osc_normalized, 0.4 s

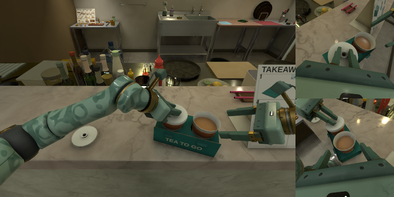R 399 -244 141, 46 65 -61, 82 -57 1, 93. L 467 -93 132, 36 -71 -60, -89 -45 -1, 23. Base. Head 0 40. Camera 121 0 470, 77 0 -64, 0 -100 0

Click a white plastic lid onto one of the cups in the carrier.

[0.000, 0.000, 0.000, 0.000, 0.000, 0.000, -0.69, -0.005, 0.001, 0.015, 0.000, 0.000, 0.000, 0.35, 0.000, 0.000, 0.000, 0.000, 0.000]
